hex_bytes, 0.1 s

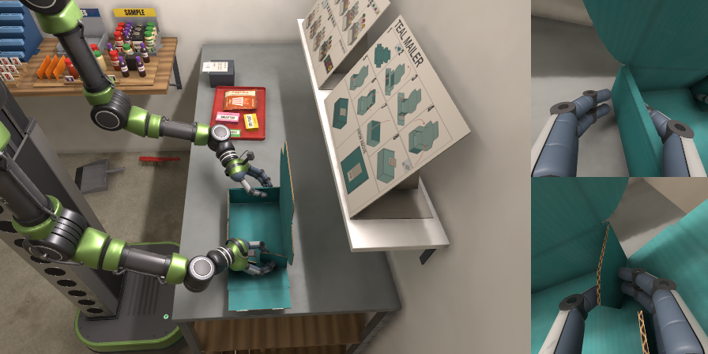R 33 960 473, 81 58 11, -7 27 -96, 0, tips 0 -8 144, 12 6 145, -12 8 145. L 18 928 721, 79 52 -32, -25 -19 -95, 27, tips 0 24 145, 12 -19 147, -12 -20 147. Base. Camera 1806, 2 77 64, 100 -2 0

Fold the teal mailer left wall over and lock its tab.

800800800800800800FFF8008008008008008008008008007E07F8814800800800E7F800800800800800800800800800800800800
